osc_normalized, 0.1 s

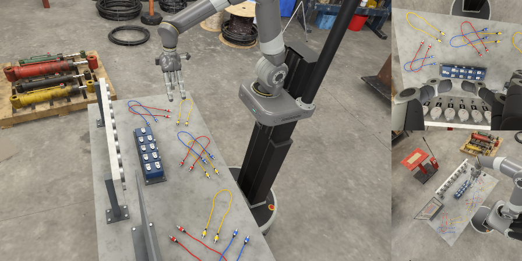R 499 -172 1238, 0 0 -100, 0 100 0, 18, tips 0 -22 158, 30 122 159, 0 19 160, -30 122 159. Base. Camera 835 868 1989, -32 -65 -69, -93 37 8

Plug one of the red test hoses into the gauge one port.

[-0.006, 0.036, -0.045, 0.000, 0.000, 0.000, 0.77, 0.000, 0.000, 0.000, 0.000, 0.000, 0.000, 0.000, 0.000, 0.000, 0.000, 0.000, 0.000, 0.000, 0.000, 0.000]
